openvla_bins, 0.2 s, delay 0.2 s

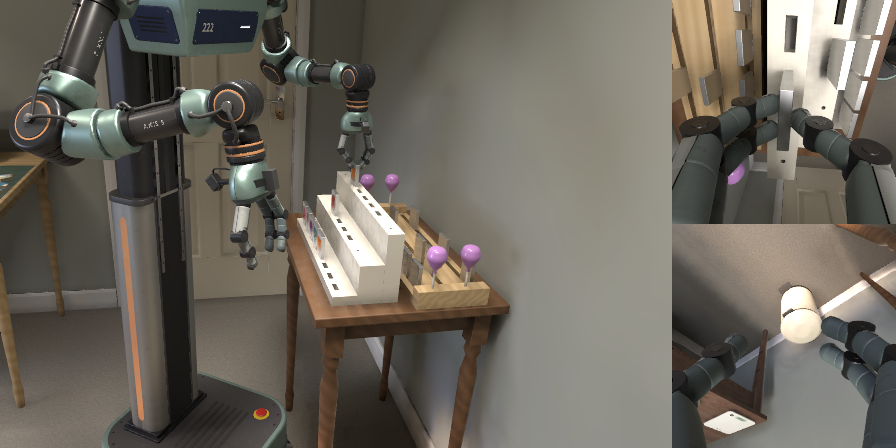R -117 43 865, 13 95 29, 39 -32 87, 56, tips 0 -37 145, 12 36 146, -12 36 146. L 56 -171 1505, -1 92 38, -97 7 -21, 6, tips 0 13 146, 12 -11 147, -12 -11 147. Base. Camera 630, 6 -93 -37

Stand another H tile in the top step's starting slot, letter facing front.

128 128 128 128 128 128 114 128 128 128 128 128 128 128 128 128 128 127 128 128 128 128 31 128 129 128 128 127 128 128 127 128 128 128 128
